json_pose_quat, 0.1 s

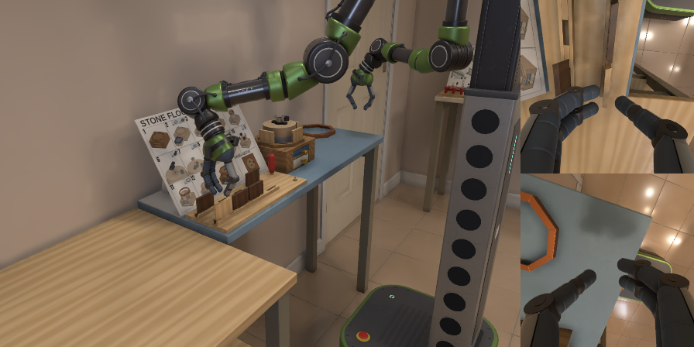R 435 -356 962, 0 0 -100, -93 -38 0, 26, tips 0 -22 146, 12 20 147, -12 21 147. L 412 533 924, 0 0 -100, -100 0 0, 18, tips 0 18 145, 12 -17 147, -12 -17 146. Base. Camera -306 1272 1387, 57 -73 -38, -79 -61 -3
{"right": {"position": [0.435, -0.356, 0.962], "rotation": [0.001, 0.830, -0.557, 0.001], "gripper": 0.026, "thumb": [0.000, -0.022, 0.146], "index": [0.012, 0.020, 0.147], "middle": [-0.012, 0.021, 0.147]}, "left": {"position": [0.412, 0.533, 0.924], "rotation": [0.002, 0.707, -0.708, -0.001], "gripper": 0.018, "thumb": [0.000, 0.018, 0.145], "index": [0.012, -0.017, 0.147], "middle": [-0.012, -0.017, 0.146]}, "base": [0.000, 0.000, 0.000]}

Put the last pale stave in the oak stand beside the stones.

{"right": {"thumb": [0.000, -0.023, 0.145], "index": [0.012, 0.021, 0.147], "middle": [-0.012, 0.022, 0.147]}, "left": {"position": [0.412, 0.532, 0.919], "rotation": [0.003, 0.710, -0.705, -0.002], "middle": [-0.012, -0.018, 0.146]}}
